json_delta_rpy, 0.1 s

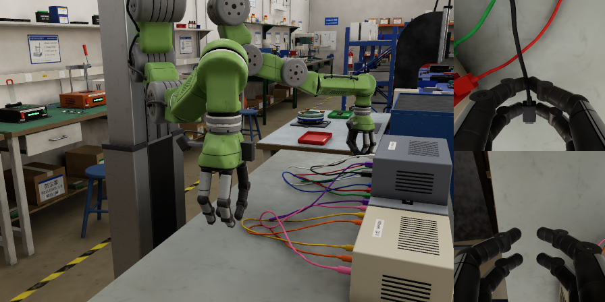R 359 -439 192, 0 -1 -100, -1 100 -1, 18, tips 19 -17 146, 18 17 147, -18 17 146, -18 -17 147. L 461 549 67, 0 -1 -100, -90 43 0, 0, tips 19 3 145, 18 -6 146, -18 -13 145, -18 14 145. Base. Camera 654 -1066 487, -41 88 -25, 91 42 -2

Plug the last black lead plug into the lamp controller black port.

{"right": {"position": {"x": 0.2, "y": 0.4, "z": 0.1}}, "left": {"position": {"x": -0.1, "y": 0.1, "z": 17.0}}}
